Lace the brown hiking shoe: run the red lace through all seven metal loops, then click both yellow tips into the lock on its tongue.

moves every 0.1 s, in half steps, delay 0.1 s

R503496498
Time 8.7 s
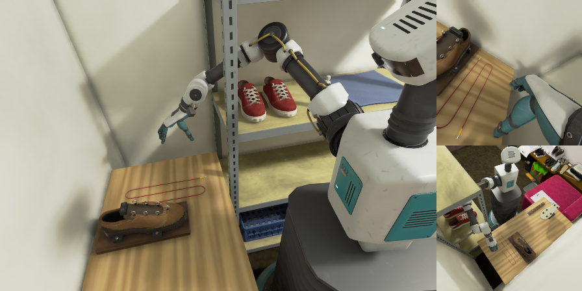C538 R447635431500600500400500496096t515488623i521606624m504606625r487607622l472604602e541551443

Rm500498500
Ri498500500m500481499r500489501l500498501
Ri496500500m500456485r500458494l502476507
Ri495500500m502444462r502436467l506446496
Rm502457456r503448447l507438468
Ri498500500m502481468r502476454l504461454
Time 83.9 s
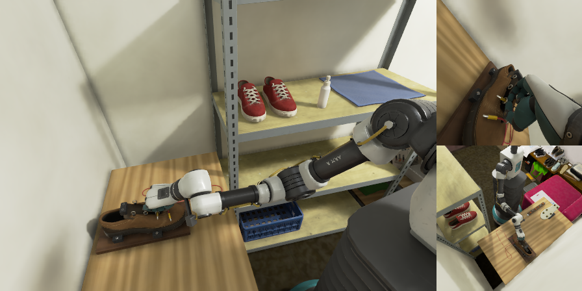C538 R434660365466590529406471480000t518538606i519552607m506545566r490542559l479541554e551637368

Ri499507501m500500503
Rm500500502r500500502l500500503
R502492499
R503486501m500500502r500500502
R503480498502498503500m500500502r500500502
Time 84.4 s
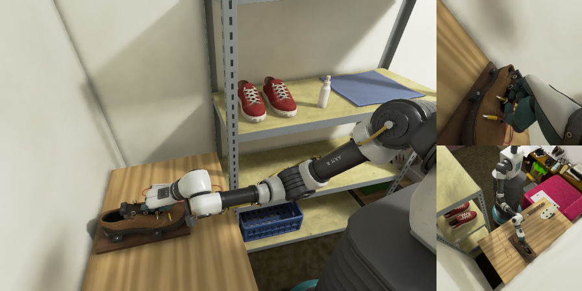C538 R434660365466590529406471480003t518534606i518560608m506544571r490541564l479539559e551637368

R505478493507496508500m500500502
R505482488511496510500m500500502r500499501
R505488488511496510500
R504494491509496507500
R504496495505498504500
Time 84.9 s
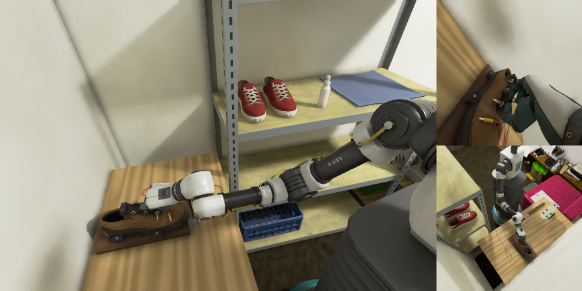C538 R434656364460586533409467476003t517534606i518561608m506544574r490540566l479539559e552638368

hold
hold
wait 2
R502492499503502498500
R501490497508502498500
R502496492519504496500
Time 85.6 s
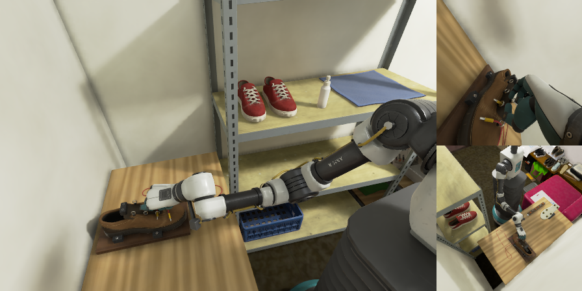C538 R434656364460585535409467475003t517534606i518561608m506544574r490540566l479539559e553639367

R504510486526506494500
R502520483530508492500
R500526484528508493500
R501524490520506495500
R501516497512502497500
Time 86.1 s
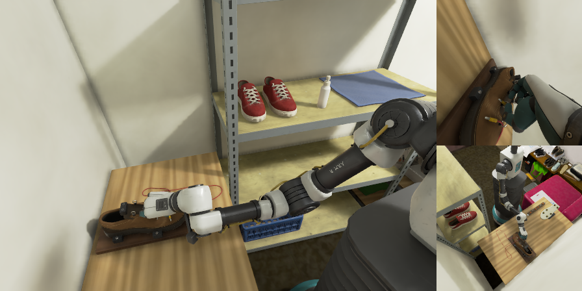C538 R434659362466578553406477474003t517534606i518561608m506544574r490540566l479539559e550640356

R501506502506502499500
hold
hold
hold
Rt500504500i501495500
hold
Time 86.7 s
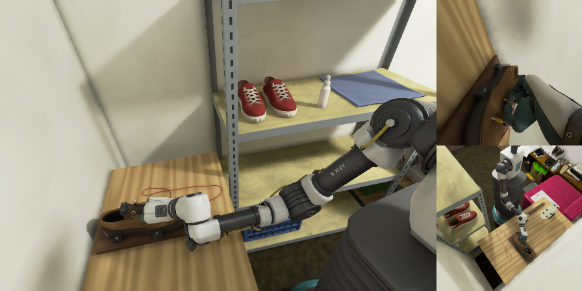C538 R434662362468575558405480475003t518534606i518561608m506544574r490540566l479539559e550640353

Ri500495500
Rt500502500i500495500
Ri500495500
Rt500498499i500499499
Rt500500498i500498497m500500497r500500498l500500498
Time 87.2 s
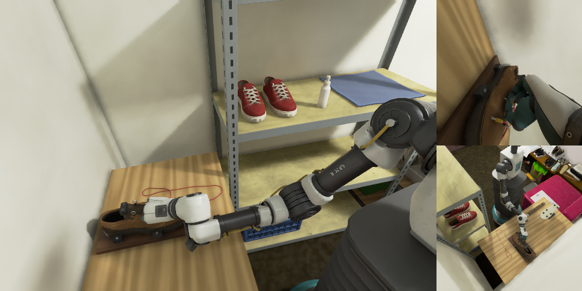C538 R434662362468575558405480475000t518537607i519554609m506544574r490540566l479539559e550640353

Rt500501498i500499498r500500497
R502498496498498501500i500498499m500500497l500500497
R505498493494496501500t500502500m500500497r500500497
R507500489488492503500m500500497r500501498l500501498
R507502484483488503500r500501498
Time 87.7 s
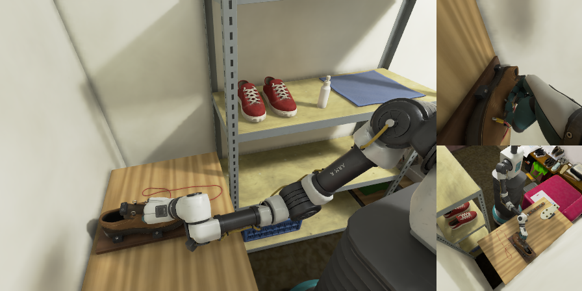C538 R434662361468576556406479474000t518536605i519553607m507544570r490540563l479539557e550641354

R509504483481486504500
R507504484483488503500
R506502490489492502500t500501500i500499500
Rt500500499i500499500
Rt500498500i500502500
